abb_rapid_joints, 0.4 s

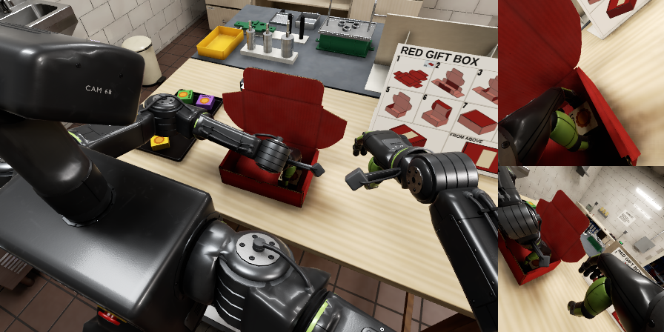R joints 64 107 -55 133 102 -41 -1, 370 -325 1064, 24 11 -97, 85 47 26, 61, tips 15 9 124, 21 85 125, 4 85 125, -13 85 121, -28 87 109. L joints 75 -7 -94 88 38 -92 97, 435 -148 867, 0 0 -100, -100 -1 0, 62, tips 15 -8 124, 23 -86 126, 6 -85 125, -10 -41 64, -21 -39 58. Torso joints 407. Base. Camera -70 -291 1549, 56 30 -77, 42 -91 -5
T_ROB_R: MoveAbsJ [64.4,106.8,-54.7,132.6,101.8,-40.9,-0.5], vmax, fine, tool0;
T_ROB_R: g_MoveTo 60.5;
T_ROB_R: Set_thumb [14.8,9.1,123.8];
T_ROB_R: Set_index [20.9,84.7,125.5];
T_ROB_R: Set_middle [4.4,84.5,125.4];
T_ROB_R: Set_ring [-12.7,84.7,121.4];
T_ROB_R: Set_little [-27.9,86.7,109.5];
T_ROB_L: MoveAbsJ [74.7,-7.1,-94.1,88.1,38.0,-91.9,97.1], vmax, fine, tool0;
T_ROB_L: g_MoveTo 62.4;
T_ROB_L: Set_thumb [15.1,-8.1,124.5];
T_ROB_L: Set_index [23.5,-86.4,125.6];
T_ROB_L: Set_middle [6.2,-84.6,124.6];
T_ROB_L: Set_ring [-9.9,-40.6,63.9];
T_ROB_L: Set_little [-21.5,-38.9,57.8];
Set_torso [406.7];
Set_base [0.0,0.0,0.0];

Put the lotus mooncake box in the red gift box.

T_ROB_R: Set_thumb [14.9,9.2,123.9];
T_ROB_R: Set_index [21.0,84.5,125.5];
T_ROB_R: Set_middle [4.1,85.2,125.9];
T_ROB_R: Set_ring [-12.7,84.8,121.4];
T_ROB_L: MoveAbsJ [79.2,-6.6,-89.3,90.8,42.3,-96.5,95.2], vmax, fine, tool0;
T_ROB_L: g_MoveTo 58.9;
T_ROB_L: Set_thumb [15.5,-7.8,124.9];
T_ROB_L: Set_index [23.6,-89.0,125.7];
T_ROB_L: Set_middle [6.3,-89.4,125.1];
T_ROB_L: Set_ring [-9.9,-40.5,63.1];
T_ROB_L: Set_little [-21.1,-39.5,58.2];
Set_base [0.2,0.0,0.0];
